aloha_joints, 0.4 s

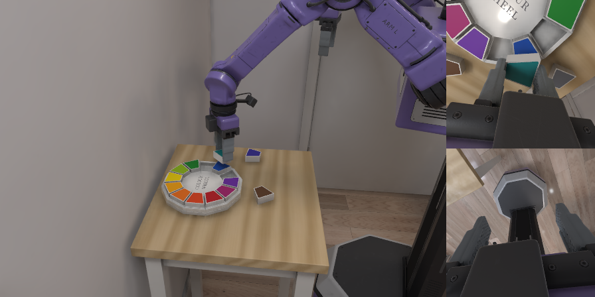R joints 141 31 71 116 102 98 -135, 355 -55 293, 0 0 -100, 0 -100 0, 94. L joints 135 7 -5 92 11 -50 52, 540 317 82, -1 0 -100, 71 -70 -1, 41. Torso joints 697. Camera 204 1088 606, 34 -78 -52, -92 -40 -1
[2.360, 0.124, -0.088, 1.603, 0.191, -0.880, 0.901, 0.43, 2.453, 0.542, 1.239, 2.027, 1.785, 1.717, -2.364, 1.00, 0.697]

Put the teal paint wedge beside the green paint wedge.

[2.196, 0.221, 0.029, 1.346, 0.057, -0.987, 0.521, 0.29, 2.454, 0.543, 1.239, 2.029, 1.786, 1.718, -2.364, 1.00, 0.697]
